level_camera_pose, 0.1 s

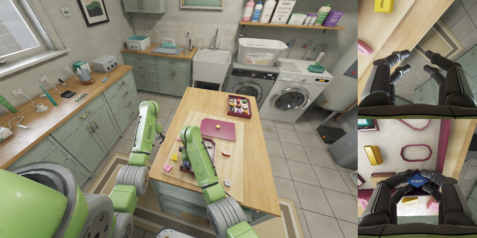R 55 708 368, 0 100 0, -28 0 -96, 14, tips 18 -16 146, 18 14 145, -18 18 146, -18 -18 146. L -137 661 485, 0 100 0, -92 0 -40, 30, tips 18 23 147, 18 -23 147, -18 -23 147, -18 23 147. Base. Head 15 45. Camera 748, 0 70 72, 100 -1 0
R514677342500600500472500404014t500500500i500500500m500500500r500500500 L466665371500600500408500460030t500500500i500500500m500500500r500500500 B500500500 E500500

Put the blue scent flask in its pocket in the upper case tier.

R514675342500600500472500404018i500503501m500498500r500502500 Lr500501500
